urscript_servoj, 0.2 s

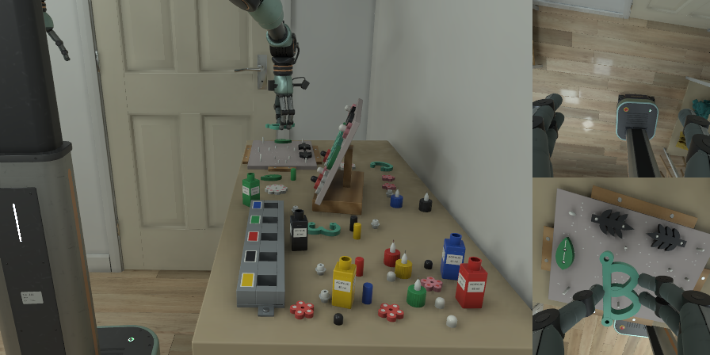R joints -17 58 72 64 -65 150, 301 -618 102, -2 1 -100, -97 -23 2, 37, tips 0 -28 145, 12 26 146, -12 27 146. L joints 35 -7 80 -6 -115 91, 579 187 287, 0 0 -100, 0 -100 0, 126, tips 0 75 145, 12 -74 147, -12 -74 147. Torso joints 930. Base. Camera -1108 -494 420, 94 -5 -33, -5 -100 0
servoj([-0.3036, 1.0136, 1.2523, 1.1232, -1.1354, 2.6153]) # right
rq_move(180) # right
set_thumb([0.000, -0.028, 0.145]) # right
set_index([0.012, 0.026, 0.146]) # right
set_middle([-0.012, 0.027, 0.146]) # right
servoj([0.6135, -0.1198, 1.3891, -0.1080, -2.0035, 1.5948]) # left
rq_move(0) # left
set_thumb([0.000, 0.075, 0.145]) # left
set_index([0.012, -0.074, 0.147]) # left
set_middle([-0.012, -0.074, 0.147]) # left
set_torso([0.930])
set_base([0.000, 0.000, 0.0000])

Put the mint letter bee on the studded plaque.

servoj([-0.2412, 0.9074, 1.1211, 1.0450, -1.0958, 2.7045]) # right
rq_move(210) # right
set_thumb([0.000, -0.020, 0.143]) # right
set_index([0.012, 0.020, 0.145]) # right
set_middle([-0.012, 0.020, 0.145]) # right
servoj([0.6150, -0.1195, 1.3855, -0.1076, -2.0021, 1.5951]) # left
